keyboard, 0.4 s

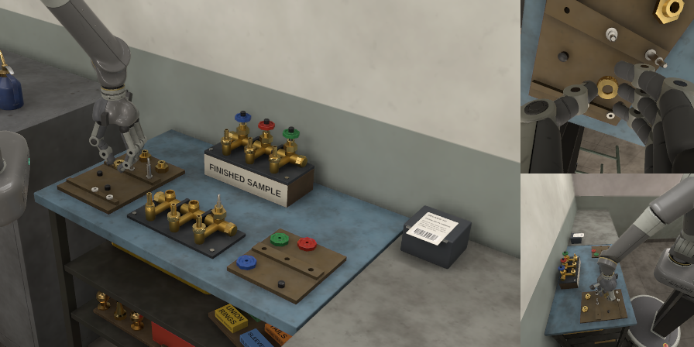R -350 830 1598, 0 100 1, 97 0 -25, 25, tips 0 -25 175, 30 17 177, 0 24 179, -30 20 177. Base. Camera 917, 1 48 88, 100 -2 0

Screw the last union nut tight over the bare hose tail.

> d20 r17 s33 q42 x15
